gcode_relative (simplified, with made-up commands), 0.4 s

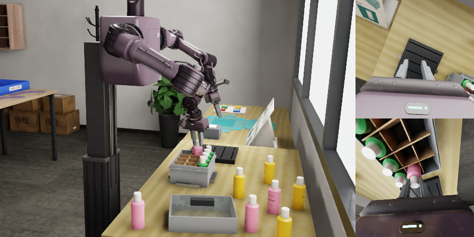R 316 80 137, 10 30 -95, -95 32 1, 23. L 368 364 208, 32 10 -94, 33 -95 1, 35. Base. Camera 621 -1544 624, -23 95 -23, 97 24 2

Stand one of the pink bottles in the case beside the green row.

T1 G91 G1 X-0.7 Y0.0 Z-20.0 A-0.1 B0.1 C0.0 S34.8
